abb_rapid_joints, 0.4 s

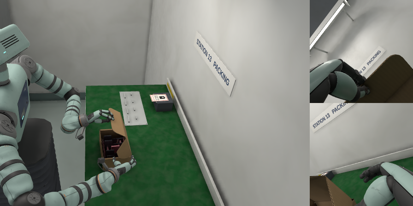R joints 45 73 -64 101 21 12 121, 514 -190 174, 5 94 -34, 100 -5 1, 69, tips 13 -2 104, 18 80 106, 4 80 105. L joints 48 21 -72 114 -21 -114 117, 470 -2 252, 93 4 -36, -36 -2 -93, 0, tips 13 -35 104, 19 -44 106, 3 -45 105. Torso joints 283. Base. Camera 399 -1019 1123, 21 78 -59, 98 -19 11
T_ROB_R: MoveAbsJ [45.0,72.7,-64.1,101.2,21.4,12.5,121.0], vmax, fine, tool0;
T_ROB_R: g_MoveTo 69.0;
T_ROB_R: Set_thumb [12.8,-1.6,104.4];
T_ROB_R: Set_index [17.8,79.6,105.8];
T_ROB_R: Set_middle [3.5,80.4,105.5];
T_ROB_L: MoveAbsJ [48.2,20.7,-71.7,114.0,-21.4,-114.0,117.0], vmax, fine, tool0;
T_ROB_L: g_MoveTo 0.0;
T_ROB_L: Set_thumb [12.9,-35.2,103.6];
T_ROB_L: Set_index [18.9,-44.4,106.1];
T_ROB_L: Set_middle [3.5,-45.0,105.0];
Set_torso [282.8];
Set_base [0.0,0.0,0.0];

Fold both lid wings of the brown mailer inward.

T_ROB_R: MoveAbsJ [45.1,72.7,-64.2,101.1,21.4,12.6,121.1], vmax, fine, tool0;
T_ROB_R: g_MoveTo 68.8;
T_ROB_R: Set_thumb [13.0,-1.6,104.7];
T_ROB_R: Set_index [17.7,79.8,105.7];
T_ROB_R: Set_middle [3.5,80.7,105.3];
T_ROB_L: MoveAbsJ [47.8,20.4,-77.0,105.0,-29.4,-113.8,126.3], vmax, fine, tool0;
T_ROB_L: g_MoveTo 0.4;
T_ROB_L: Set_thumb [16.5,-57.9,92.2];
T_ROB_L: Set_index [15.1,-23.8,95.9];
T_ROB_L: Set_middle [4.3,-35.1,99.8];
